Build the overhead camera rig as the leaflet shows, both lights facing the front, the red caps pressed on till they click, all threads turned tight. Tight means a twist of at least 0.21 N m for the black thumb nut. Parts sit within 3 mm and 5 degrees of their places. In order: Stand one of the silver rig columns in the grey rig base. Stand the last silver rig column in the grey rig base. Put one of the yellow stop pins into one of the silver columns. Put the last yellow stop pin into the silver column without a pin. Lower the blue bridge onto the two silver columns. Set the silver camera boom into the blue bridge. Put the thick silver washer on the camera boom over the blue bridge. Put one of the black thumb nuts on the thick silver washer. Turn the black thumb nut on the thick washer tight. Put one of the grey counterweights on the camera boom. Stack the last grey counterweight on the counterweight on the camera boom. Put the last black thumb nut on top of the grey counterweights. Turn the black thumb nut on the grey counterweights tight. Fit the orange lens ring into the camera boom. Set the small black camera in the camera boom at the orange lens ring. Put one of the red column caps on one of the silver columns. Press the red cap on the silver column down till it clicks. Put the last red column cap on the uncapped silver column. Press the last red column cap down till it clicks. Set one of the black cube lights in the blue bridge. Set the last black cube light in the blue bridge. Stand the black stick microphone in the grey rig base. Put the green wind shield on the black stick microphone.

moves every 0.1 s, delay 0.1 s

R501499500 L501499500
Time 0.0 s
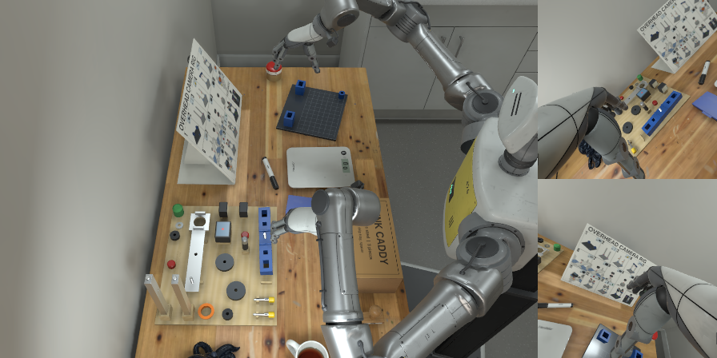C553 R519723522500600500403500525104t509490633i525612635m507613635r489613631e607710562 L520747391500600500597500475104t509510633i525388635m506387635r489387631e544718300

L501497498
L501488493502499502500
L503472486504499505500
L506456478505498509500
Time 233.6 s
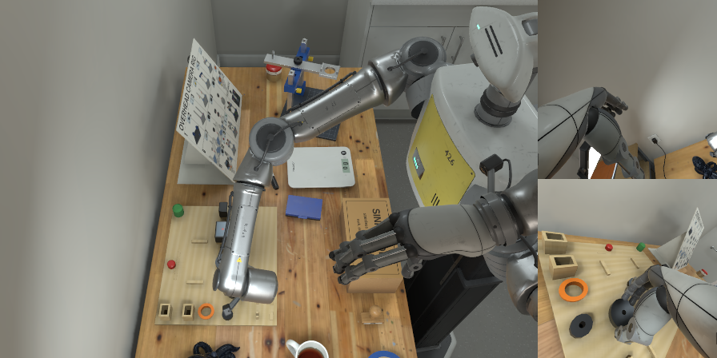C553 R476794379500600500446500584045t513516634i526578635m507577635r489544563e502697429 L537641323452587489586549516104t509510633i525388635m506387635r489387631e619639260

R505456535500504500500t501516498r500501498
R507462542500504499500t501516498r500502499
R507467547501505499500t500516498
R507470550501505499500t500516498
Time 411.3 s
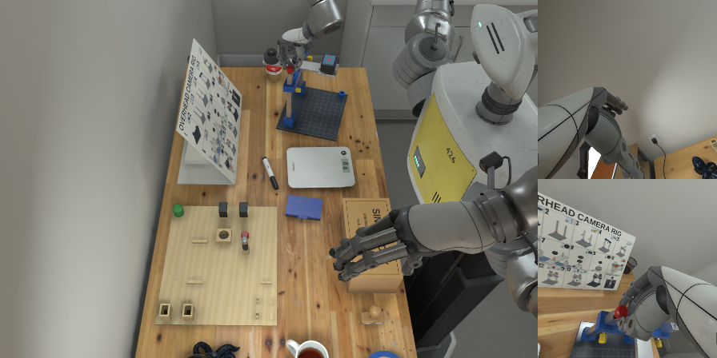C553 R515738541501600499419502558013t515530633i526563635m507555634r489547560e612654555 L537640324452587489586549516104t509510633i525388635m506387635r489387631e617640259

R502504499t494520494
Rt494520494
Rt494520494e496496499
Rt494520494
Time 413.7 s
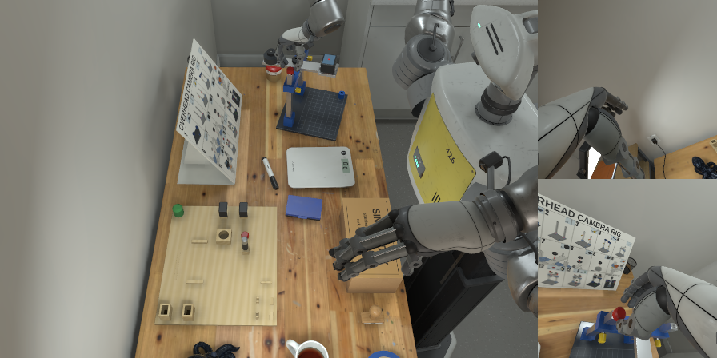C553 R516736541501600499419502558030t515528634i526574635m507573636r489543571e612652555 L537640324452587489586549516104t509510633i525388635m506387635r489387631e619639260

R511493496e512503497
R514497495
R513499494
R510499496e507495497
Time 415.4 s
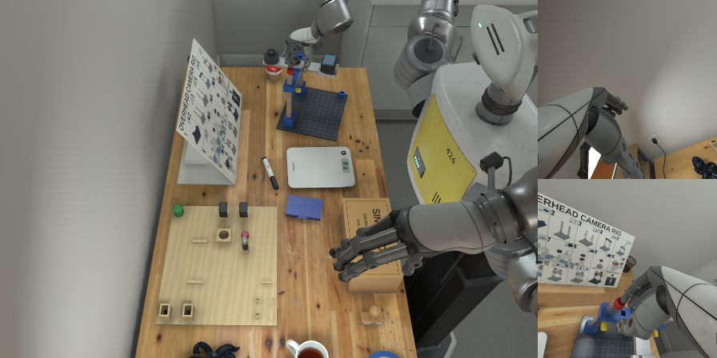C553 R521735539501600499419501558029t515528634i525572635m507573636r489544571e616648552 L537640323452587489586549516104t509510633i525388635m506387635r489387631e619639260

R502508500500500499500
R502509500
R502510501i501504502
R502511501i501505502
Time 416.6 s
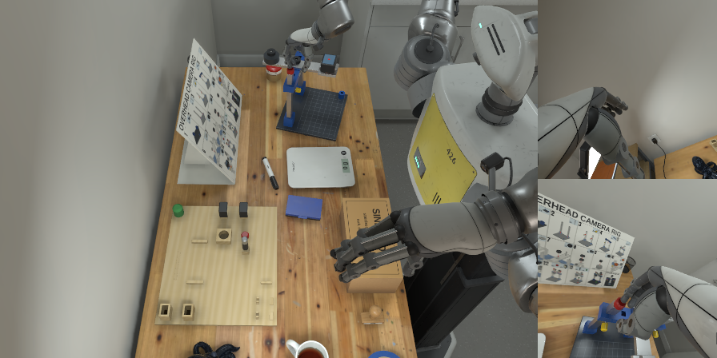C553 R521735539500600500418500558030t515528634i525574636m507573636r489544571e616648552 L537640323452587489586549516104t509510633i525388635m506387635r489387631e619639260

R501488500i500499500
R502488500
R502492499
R502496499
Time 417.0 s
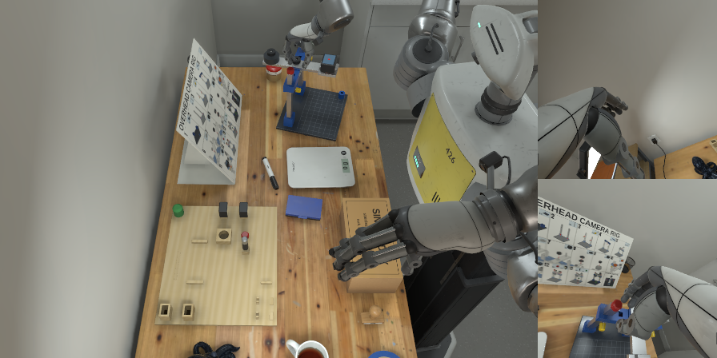C553 R521731539501600499419502558030t515528634i526574636m507573636r489544571e618647551 L537640324452587489586549516104t509510633i525388635m506387635r489387631e619639260

hold
hold
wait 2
R501500500
hold
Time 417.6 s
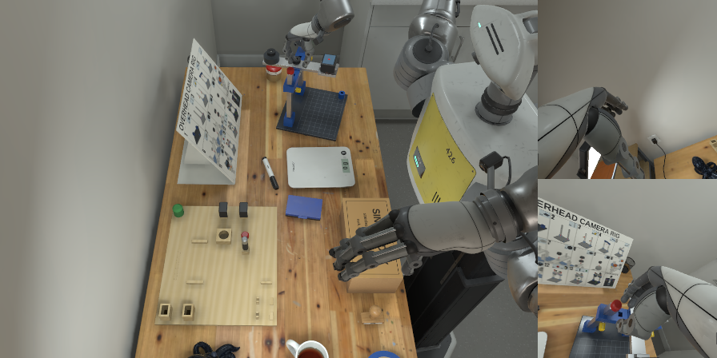C553 R521731539502600499419502558029t515528634i526574636m507573636r489544571e618647551 L537640324452587489586549516104t509510633i525388635m506387635r489387631e619639260

hold
R501499500
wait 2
R490498496500504500500t500498500i500502500m500503500
R477497491500509500500t499494500i500506500m500506500e464503512
R465497484501514500500t499491500i500509500m500509500e443502515
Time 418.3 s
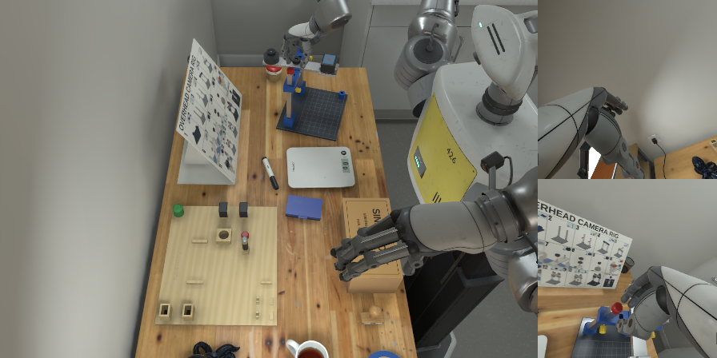C553 R519731538501600499421502561031t515527634i526575636m507574636r489544571e615647552 L537640323452587489586549516104t509510633i525388635m506387635r489387631e619639260

R458498477501517500500t498490500i500510500m500510500
R457499469501518500500
R461499464501519500500
R466501460501519500500
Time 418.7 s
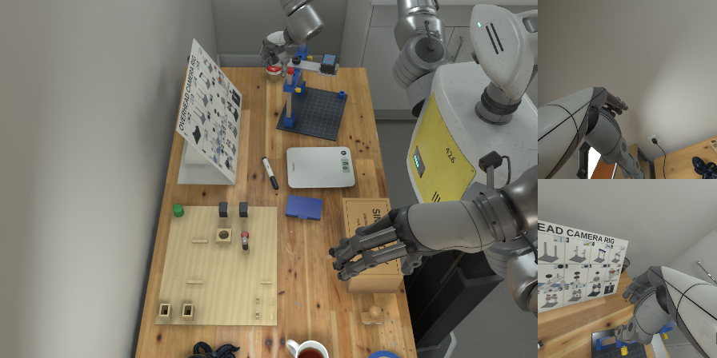C553 R501730528501600499438502579052t513517635i526585636m507585636r489544571e586646556 L536640324452587488586549516104t509510633i525388635m506387635r489387631e618639260

R469502458501519500500
R472504456501518500500
R475506455500518500500e425501467
R477508454500518500500e430502462
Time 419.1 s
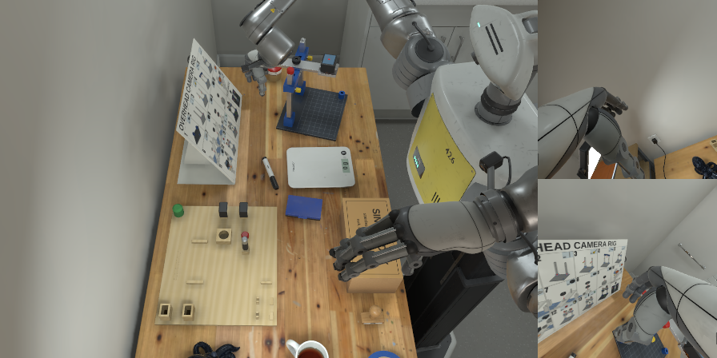C553 R488732510501600499463501593053t513516635i526586636m507586636r489544571e551645549 L537640324452587488586549516104t509510633i525388635m506387635r489387631e618639260

R478509453500519500500
R481511453500519500500
R484512453500518500500
R486514453500518500500
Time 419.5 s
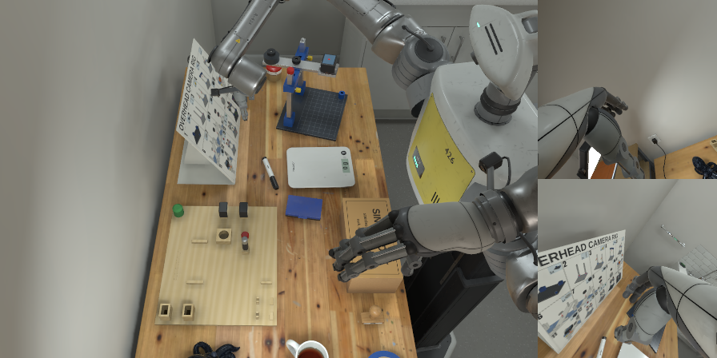C553 R479737490500600499490501600054t513516635i526586636m507586636r489544571e524647532 L537640323452587488586549516104t509510633i525388635m506387635r489387631e618639259

R488516453500518500500
R491519454500518500500
R493521454500518500500e469522455
R495523455500519500500
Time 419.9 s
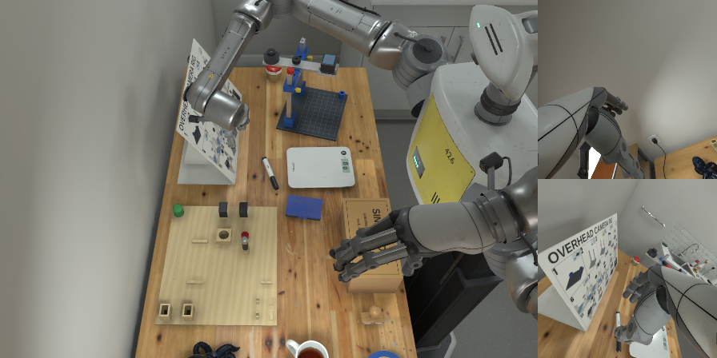C553 R473744470501600500517500598054t513516635i526586636m507586636r489544571e507656513 L537640323452587489586549516104t509510633i525388635m506387635r489387631e618639260

R497524455500519501500
R500527457499518501500
R502530459499518500500
R504532462499518500500
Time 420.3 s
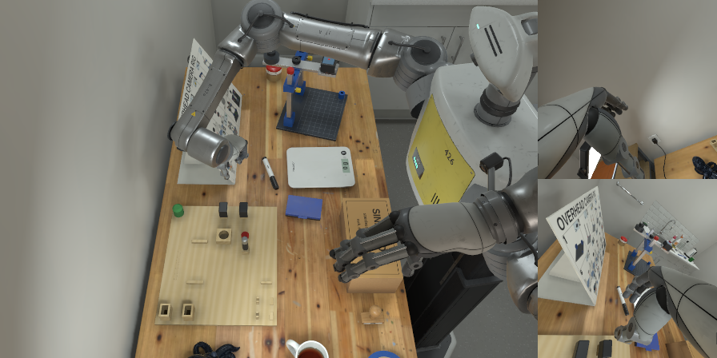C553 R472755450501600500544499590054t513516635i526586636m507586636r489544571e497667495 L537640323452587489586549516104t509510633i525388635m506387635r489387631e620639260

R506534464499518501500
R509536466499518501500
R512538468499518501500
R514539471499518501500
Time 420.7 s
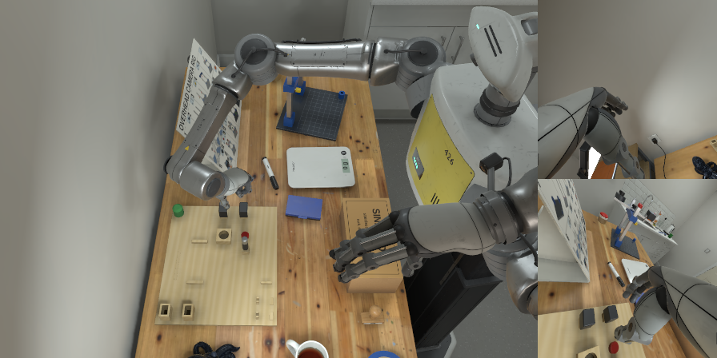C553 R475770434501600501567499574054t513516635i526586636m507586636r489544571e493682481 L537640323452587489586549516104t509510633i525388635m506387635r489387631e620639260

R515539475499518501500
R513533481499515501500
R510524488499510501500
R506512495499505501500
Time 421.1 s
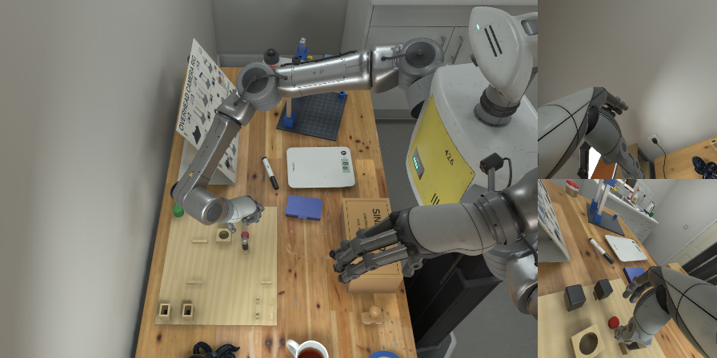C553 R480786424500600501583499556054t513516635i526586636m507586636r489544571e495696472 L537640323452587489586549516104t509510633i525388635m506387635r489387631e620639260

R502504500499502500500
hold
R501499502
R501500501t501505500i500498500m500498500
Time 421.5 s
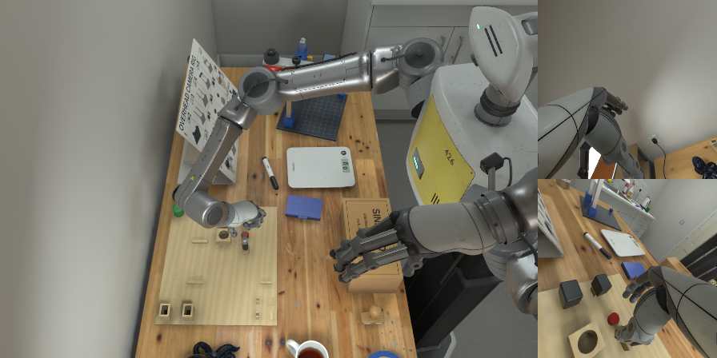C553 R481788423500600500584499553054t513516635i526586636m507586636r489544571e495699471 L537640323452587489586549516104t509510633i525388635m506387635r489387631e620639260

R501506501t501508500i500495500m500494500
R501513502i500495500
R501515502500500501500t501505500i500494500m500494500
R501515502t501505500i500493500m500494500
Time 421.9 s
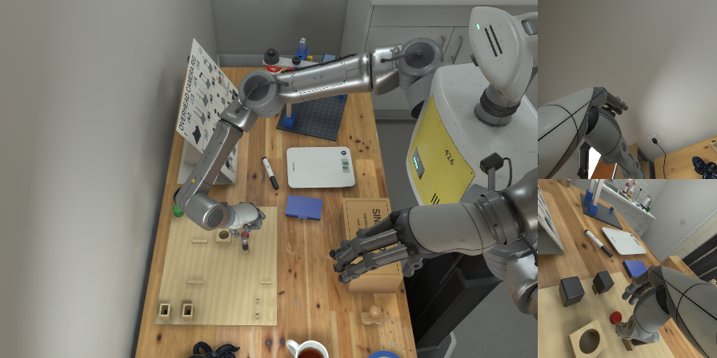C553 R481792423500600500584499553041t514523635i526581636m507580636r489544571e496701470 L537640323452587489586549516104t509510633i525388635m506387635r489387631e619639260

R502514501499499501500t501505500i500493500m500494500
R501512501t501505500i500493500m500494500
R501509501t501505500i500493500m500494500
R501506501t501505500i500493500m500494500
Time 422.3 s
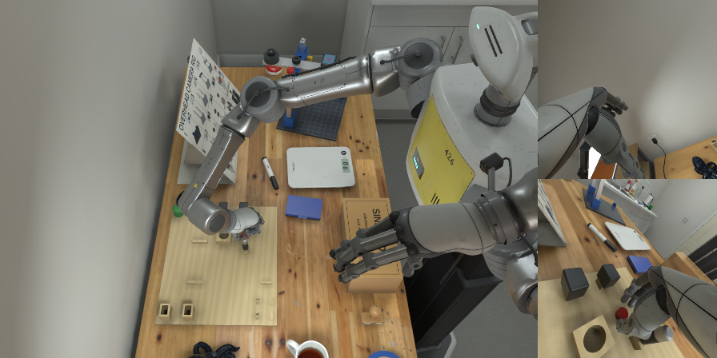C553 R481798423500600500584500554028t515529635i526573636m507573636r489544571e497705469 L537640323452587489586549516104t509510633i525388635m506387635r489387631e619639260

R501503501t501505500i500493500m500494500
Rt501505500i500493500m500494500
Rt500500499i500493499m500499499
Rt501507498i499496498m500497498
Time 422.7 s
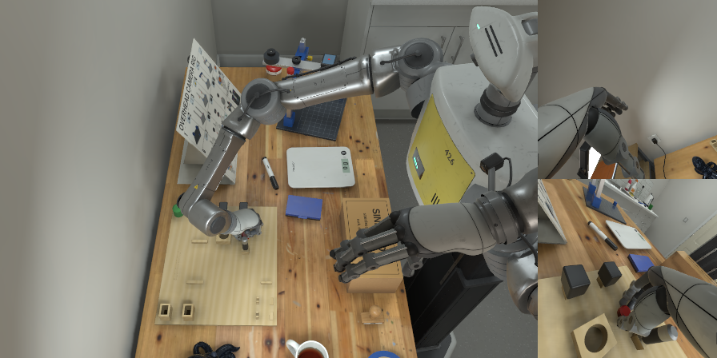C553 R481799423499600500584501554018t515532635i526566637m507567636r489544571e497706468 L537640323452587489586549516104t509510633i525388635m506387635r489387631e619639260

Rt502517495i498493497m500493497r500500497
Rt503524492i498492496m500490496
Rt502519494i499492497m500492497r500500497
Rt501517495r500500497
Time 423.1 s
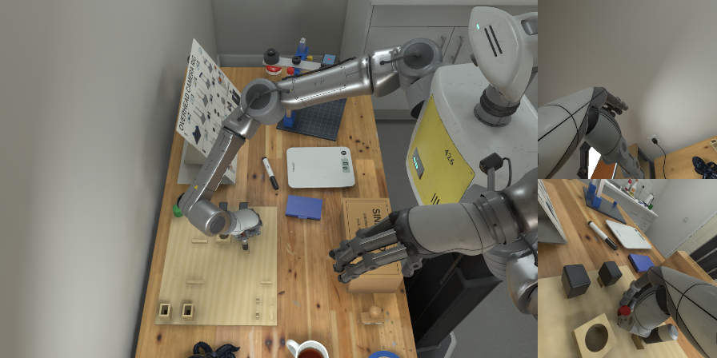C553 R481799423499600500584501554016t516534634i526565635m507567635r489544569e497706468 L537640323452587489586549516104t509510633i525388635m506387635r489387631e619639260

Rt501517495i498491497m499491496r500500497
Rt501517494r500500497
Rt502518494r500501497
Rt502519494i498491497r500501497
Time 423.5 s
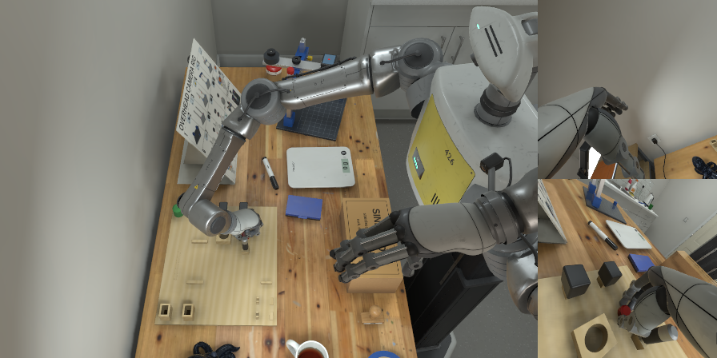C553 R481799423499600500584501554016t516534634i526565635m506567635r489544565e497706468 L537640323452587489586549516104t509510633i525388635m506387635r489387631e619639260

R501500502t502519494i498490497m500491496r500501497
Rt502519494r500501497
R501499502t502520494m500490496
Rt502521493r500501498
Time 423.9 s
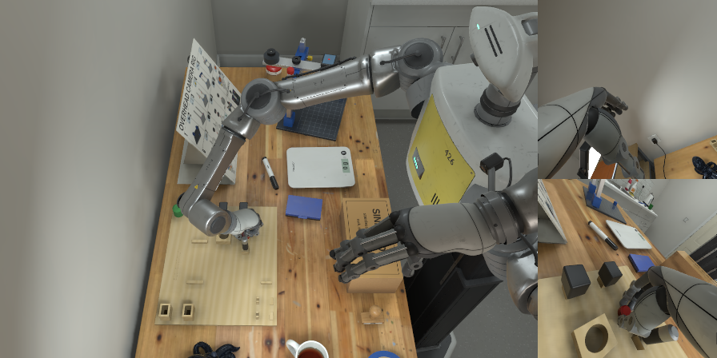C553 R481799423499600500584501554015t516534634i525565635m506566635r489545561e497706468 L537640323452587489586549516104t509510633i525388635m506387635r489387631e619639260

Rt502522492i498489496m500489495r500501499
Rt502522492
R501493501t502523492
R501482501t502523492i498488496
R501468504500501500500t502523492m499488495
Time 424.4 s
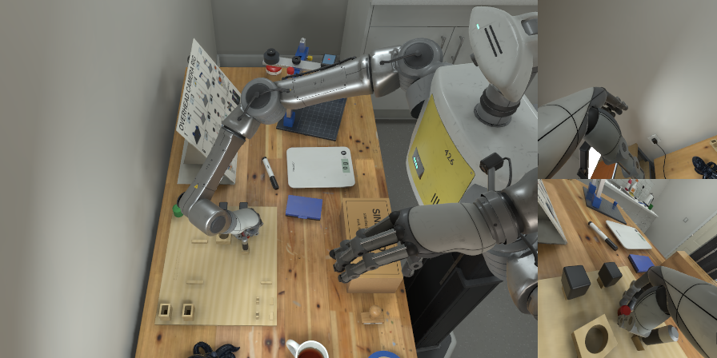C553 R481798423499600500584501554015t516534634i525565635m507567635r489546560e497705469 L537640323452587489586549516104t509510633i525388635m506387635r489387631e619639260

R503456509500502500500t502523492
R505450517500503499500t502523492
R507450524500504499500t502523492
R509454531500504499500t502523492
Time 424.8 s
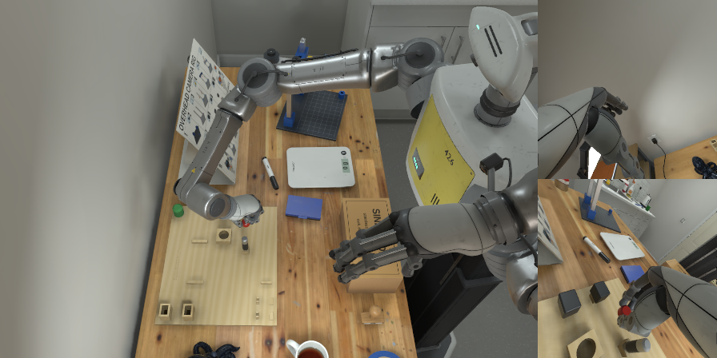C553 R482781426499600500585501552015t516534634i526564636m506566635r489546560e495694478 L537640323452587489586549516104t509510633i525388635m506387635r489387631e619639260

R511458537500503499500t501523492
R512462541500503499500t501523492
R513465543501504499500t501523492e513473542
R514469546501504498500t501523492e516475541
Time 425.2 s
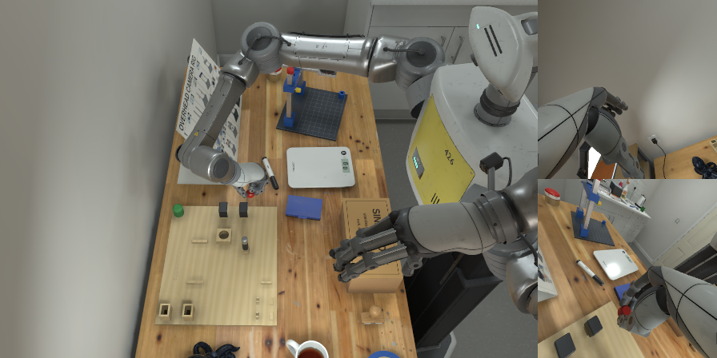C553 R486763441498600499588502548015t516534634i526564636m506566635r489546560e497682496 L537640323452587489586549516104t509510633i525388635m506387635r489387631e619639260

R514472548500503498500t501523492e520477543
R515474549500503499500t501523492
R515475550501504499500t501523492
R515477550501504499500t501523492
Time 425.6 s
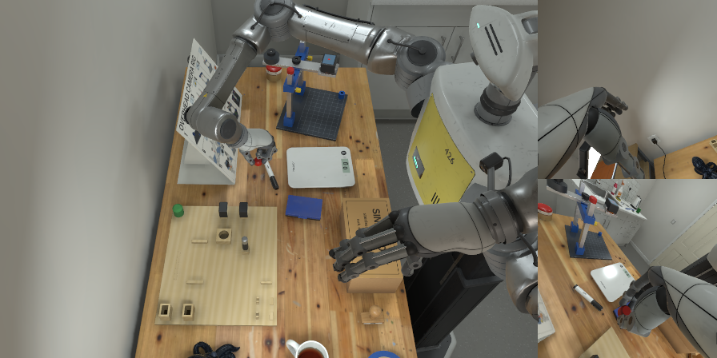C553 R492751460499600499590501543015t516534634i526564636m506566635r489546560e506671515 L537640323452587489586549516104t509510633i525388635m506387635r489387631e618640259

R516479551500503499500t501523492i498489496
R516481551500503499500t501523492
R516482551501504499500t501523492
R516483551501504499500t501523492
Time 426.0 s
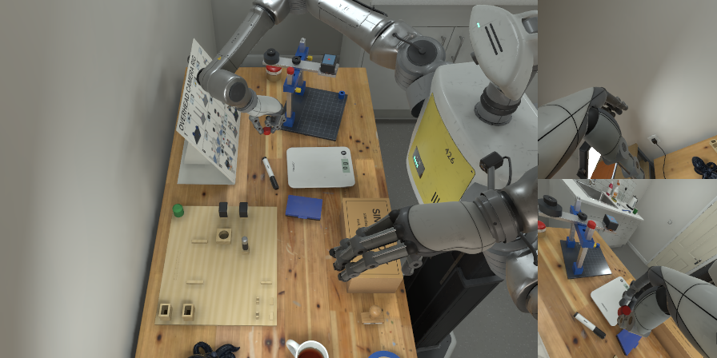C553 R498742481499600499592501539015t516534634i526564635m506566635r489546560e520663532 L537640324452587489586549516104t509510633i525388635m506387635r489387631e618640259

R516484552501503499500t501523492
R516485552500503499500t501523492
R516486552500503499500t501523492
R516488552501504499500t501523492
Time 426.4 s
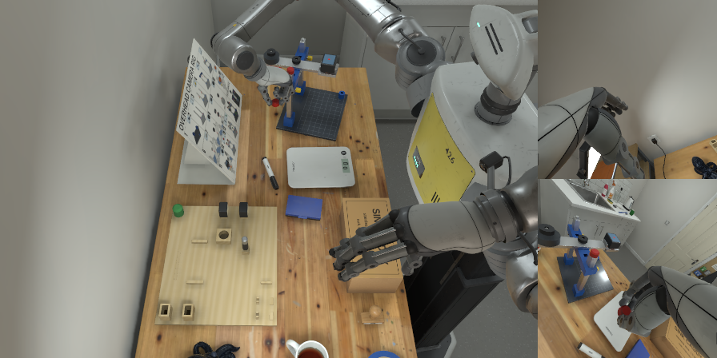C553 R504735503500600499594500534015t516534634i526564635m506566635r489546560e538656545 L537640324452587489586549516104t509510633i525388635m506387635r489387631e618640259

R516489552501504499500t500523492
R516489552501503500500t500523492
R516490552501503500500t500523492
R517491552501503500500t500523492
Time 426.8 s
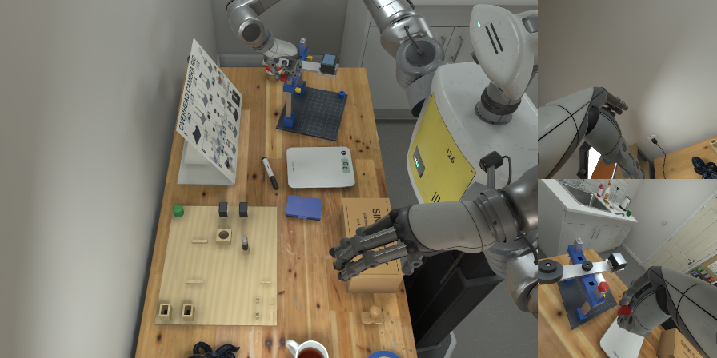C553 R510731526501600499596500529015t516534634i526564635m506566635r489546560e555651552 L537640324452587489586549516104t509510633i525388635m506387635r489387631e618640259

R516492553501503500500t500523492
R517494553501503500500t500523492
R517495552501503500500t500523492
R517497553501503500500t500523492
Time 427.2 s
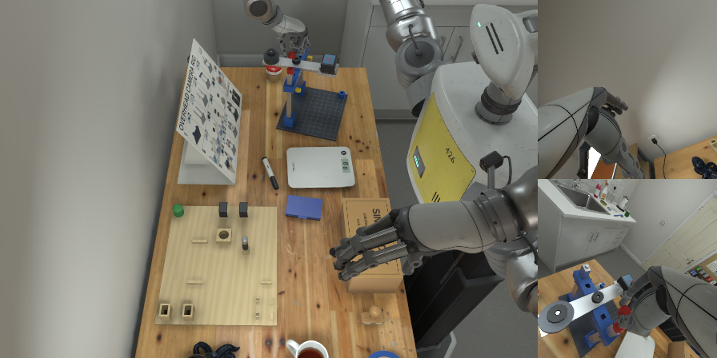C553 R517727549501600498597499525015t516534634i526564635m506566635r489546560e568647555 L537640324452587489586549516104t509510633i525388635m506387635r489387631e618640259

R516500553501503500500t500523492
R516504552501504500500t500523492
R515509549501504500500t500523492
R512515538t500523492m500488494
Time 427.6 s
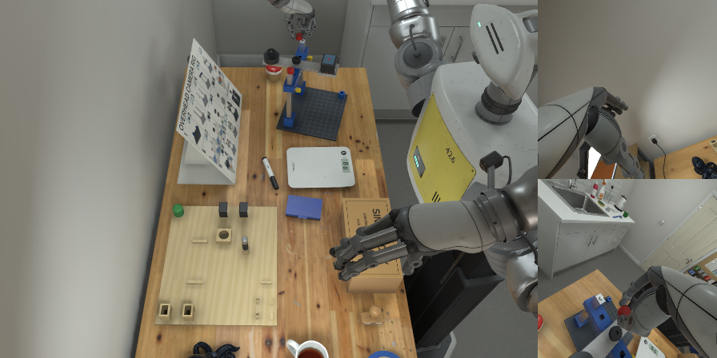C553 R524728571502600498598499520015t516534634i526564635m506566635r489546560e574645555 L537640324452587489586549516104t509510633i525388635m506387635r489387631e618640259

R508519521502501500500t500523492
R503515507t500523492
R501507500t500523492
Rt500523492
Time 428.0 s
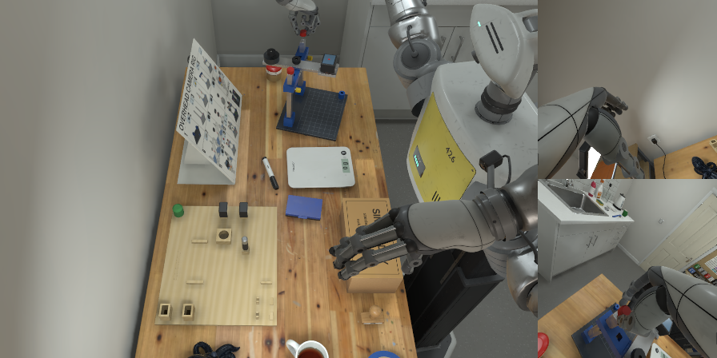C553 R527735582502600499599498517015t516534634i526564635m507566635r489546560e573647556 L537640324452587489586549516104t509510633i525388635m506387635r489387631e618640259

Rt500523492
Rt500523492
Rt500523492
Rt500523492
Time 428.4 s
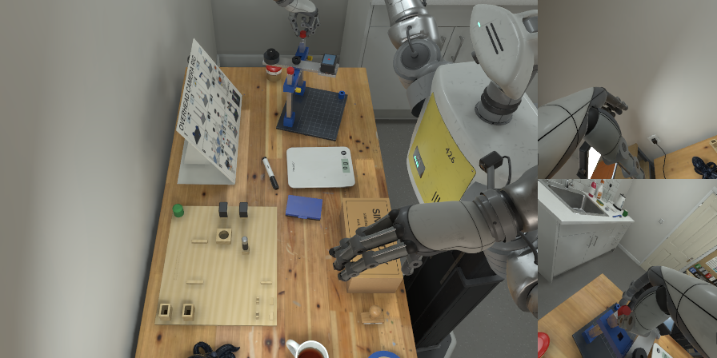C553 R527735582502600499599498517015t516534634i526564635m507566635r489546560e573647556 L537640324452587489586549516104t509510633i525388635m506387635r489387631e618640259

R501499498t500523492
Rt500523492
R501498498t500523492
Rt500523492
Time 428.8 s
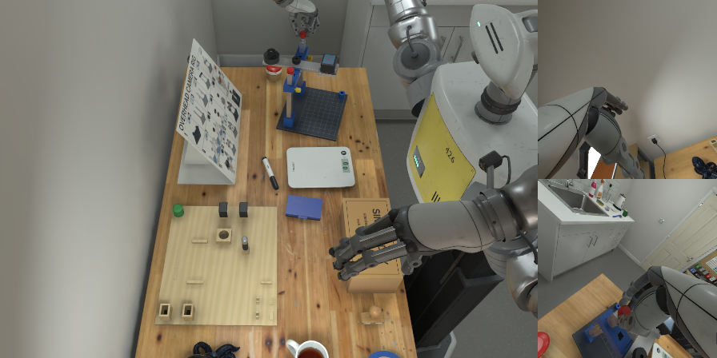C553 R527735582502600499599498517015t516534634i526564635m507566635r489546560e573647556 L537640324452587489586549516104t509510633i525388635m506387635r489387631e618640259

Rt499523492
Rt499523492
R502501499t499523492
R503503498t499523492
R503504498t499523492
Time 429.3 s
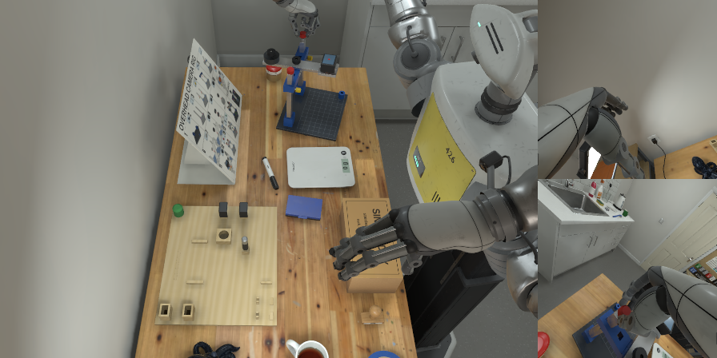C553 R527736582502600499599498517015t516534634i526564635m507566635r489546560e573647556 L537640324452587489586549516104t509510633i525388635m506387635r489387631e618640259

R502504499t499523492
R501504499t499523492
R501504499t499523492
R502504499t499523492
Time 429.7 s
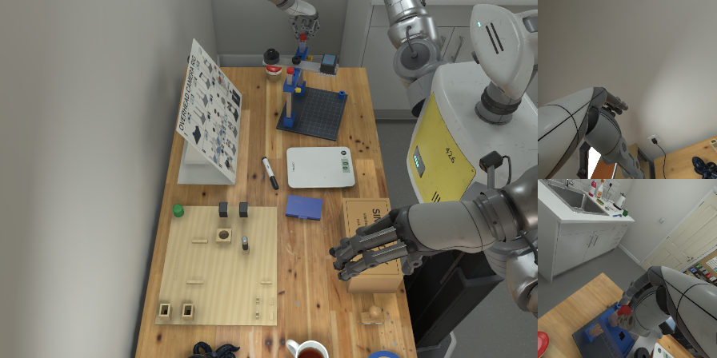C553 R527738582502600499599498517015t516534634i526564635m507566634r489546560e572647556 L537640324452587489586549516104t509510633i525388635m506387635r489387631e618640259

R501499499t499523492m500489495
R501496500t499523491
Rt499523491
Rt499523492
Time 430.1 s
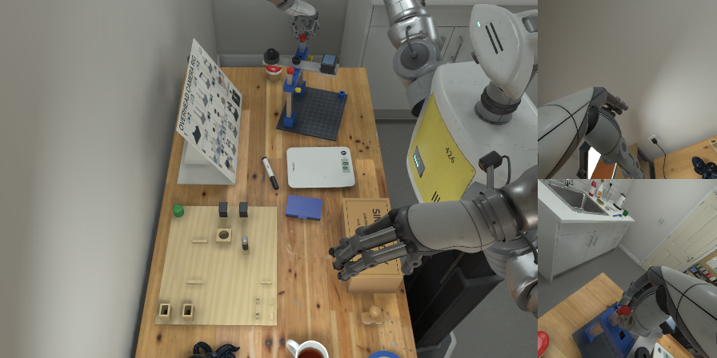C553 R527738582502600499599498517015t516534634i526564635m507566634r489546560e572647556 L537640324452587489586549516104t509510633i525388635m506387635r489387631e618640259

Rt499523492
Rt499523492
Rt499523492
R502496499t499523492
R502493499t499523492
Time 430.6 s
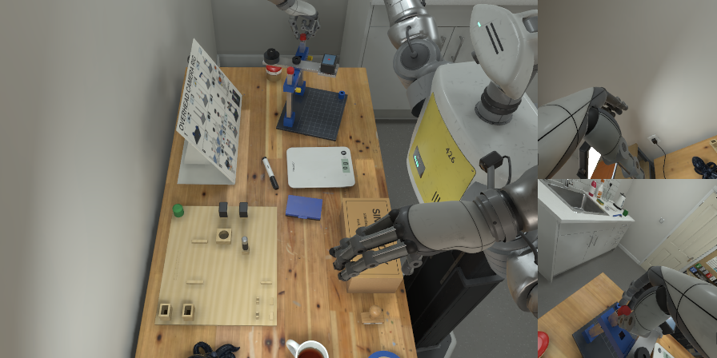C553 R527738582502600499599498517015t516534634i526564635m507566634r489546560e572647556 L537640324452587489586549516104t509510633i525388635m506387635r489387631e618640259

R501494499t499523492
Rt499523492
R501498499t499523492
Rt499523492
Rt499523492
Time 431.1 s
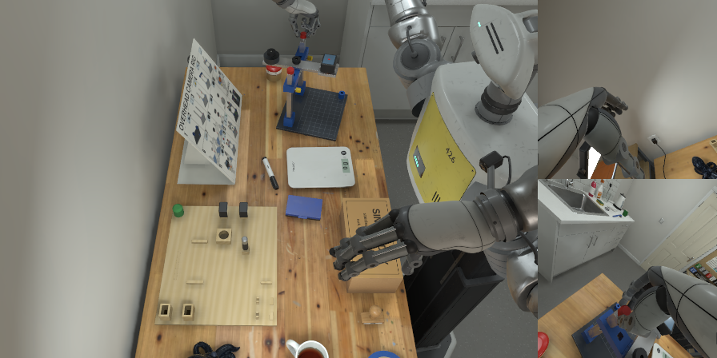C553 R527736582502600499599499517015t516534634i526564635m507566634r489546560e573647556 L537640324452587489586549516104t509510633i525388635m506387635r489387631e618640259

Rt499523492
R501500498t499523492
R501501498t499523492
R501503498t499523492
R501504498t499523492
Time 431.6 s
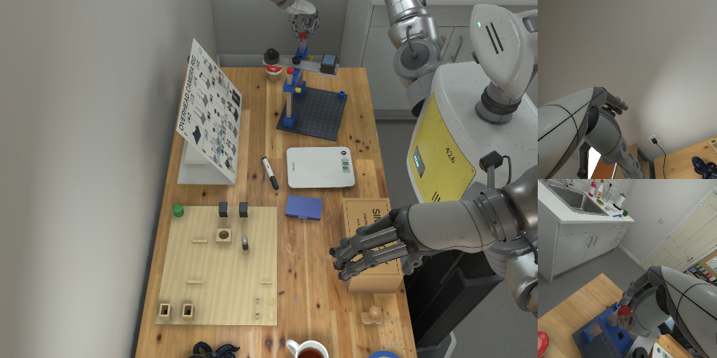C553 R527736582502600499599498517015t516534634i526564635m507566634r489546560e572647556 L537640324452587489586549516104t509510633i525388635m506387635r489387631e618640259

R501504499t499523492
R501503499t499523492
R501503499t499523492
R502503499t499523492
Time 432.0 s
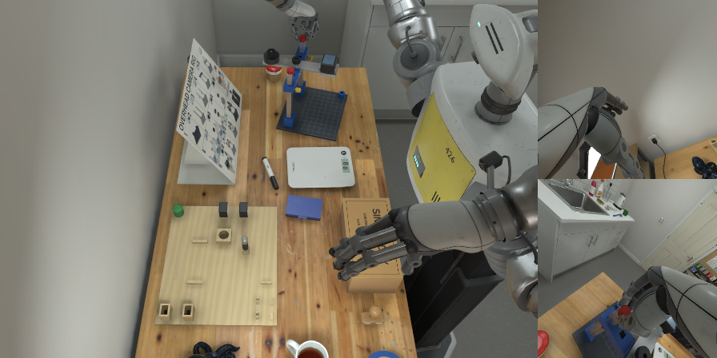C553 R527739581502600499599498517015t516534634i526564635m507566634r489546560e571648556 L537640324452587489586549516104t509510633i525388635m506387635r489387631e618640259

R502503499t499523492
Rt499523492
R501498499t499523492
Rt499523492
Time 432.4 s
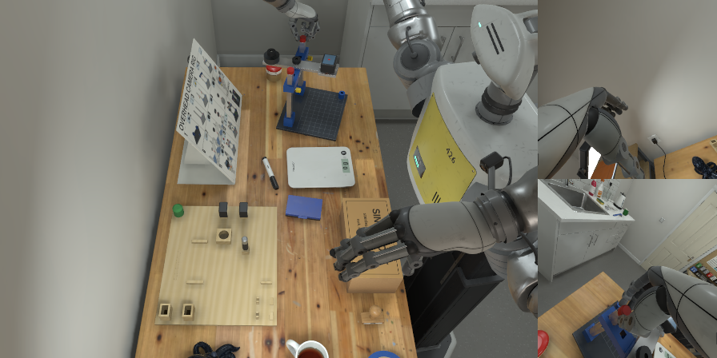C553 R527739581502600500599499517015t516534634i526564635m507566634r489546560e571648556 L537640323452587489586549516104t509510633i525388635m506387635r489387631e618640259

Rt499523492
Rt499523492
Rt499523492
Rt499523492
Rt499512497i499495499m499494498
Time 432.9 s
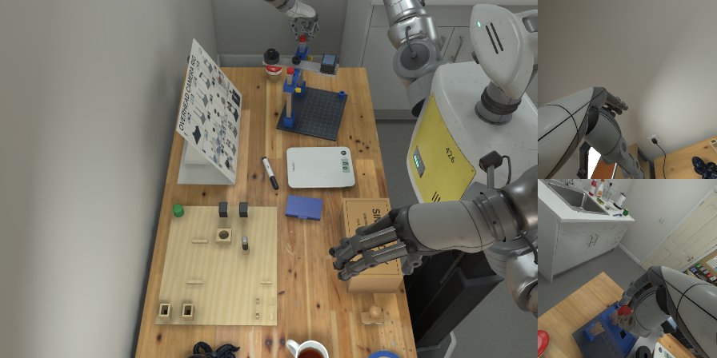C553 R527739581502600499599499517015t516534634i526564635m507566634r489546560e571648556 L537640324452587489586549516104t509510633i525388635m506387635r489387631e618640259

Rt500501500i500499500m500499500
Rt500499500i500501500m500501500
hold
Rt500500499i500501499m500501499
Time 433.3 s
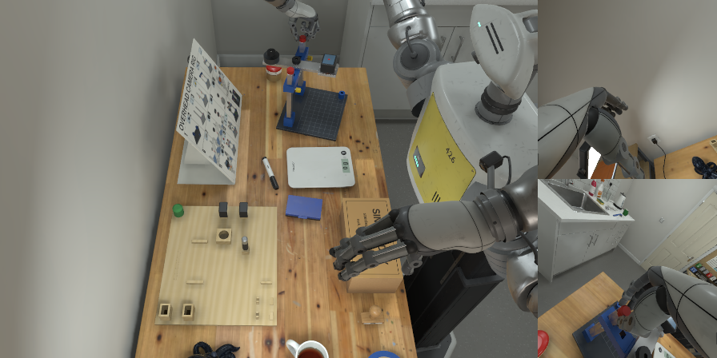C553 R527739581502600499599498517018t515532634i526565636m507568635r489546560e571648556 L537640324452587489586549516104t509510633i525388635m506387635r489387631e618640259

Rt500499500i500501500m500501500
Rt499496500i500506500m500505500
Rt499495500i500509500m500506500r500498505
Rt499497500i499507500m500505500r500497507
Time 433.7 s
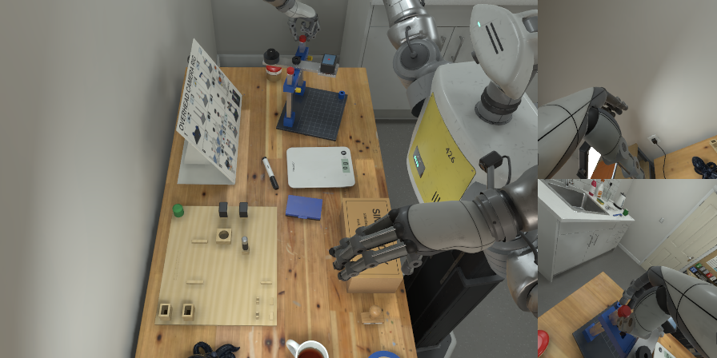C553 R527739581502600499599498517024t515530634i526569635m507571635r489546560e571648556 L537640324452587489586549516104t509510633i525388635m506387635r489387631e618640259

Ri499503500m500501501r500498508
R501496499i499499500r500499506
R501492499i500499500r500500504
R501488499
